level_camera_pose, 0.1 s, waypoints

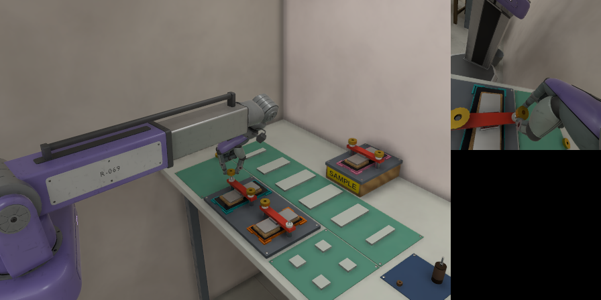R -32 685 1058, 0 100 -1, -100 0 1, 5, tips 15 28 122, 16 63 122, 7 33 71, -8 28 64, -17 31 56. Base. Camera 766, -3 50 87, 100 7 0
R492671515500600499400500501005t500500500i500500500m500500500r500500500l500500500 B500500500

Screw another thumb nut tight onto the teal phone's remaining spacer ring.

R492674515500600499400500502000t501512497i502488497r500500499
